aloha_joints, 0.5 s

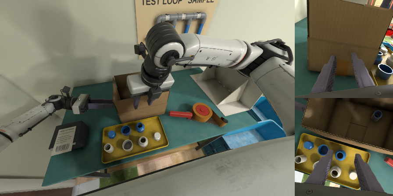R joints 88 32 -75 125 -98 94 84, 386 -59 1008, 23 15 -96, 15 -98 -12, 51. L joints 56 38 -75 55 -27 74 -88, 520 101 887, -7 -97 -24, -95 -1 32, 35. Torso joints 373. Base. Head -14 50. Camera 144 -19 1337, 62 -16 -77, -24 -97 0
[0.978, 0.659, -1.304, 0.963, -0.479, 1.283, -1.536, 0.27, 1.532, 0.563, -1.316, 2.180, -1.704, 1.640, 1.458, 0.39, 0.373, 0.000, 0.000, 0.000, -0.245, 0.874]

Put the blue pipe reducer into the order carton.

[0.977, 0.658, -1.304, 0.962, -0.479, 1.283, -1.537, 0.27, 1.400, 0.413, -1.599, 2.245, -2.097, 1.610, 1.621, 0.39, 0.373, 0.000, 0.000, 0.000, -0.245, 0.874]
